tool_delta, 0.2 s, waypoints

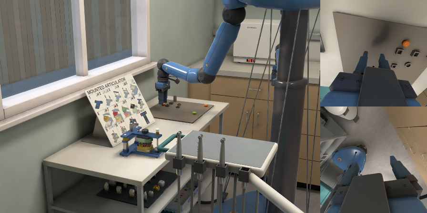R 771 650 2658, 0 100 0, 82 0 57, 94. L 10 697 2406, -2 100 -1, 46 2 89, 35. Base. Camera 1563, 0 29 96, 100 1 0

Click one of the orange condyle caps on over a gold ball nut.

R501500500 L522546509499500512500 B500500499
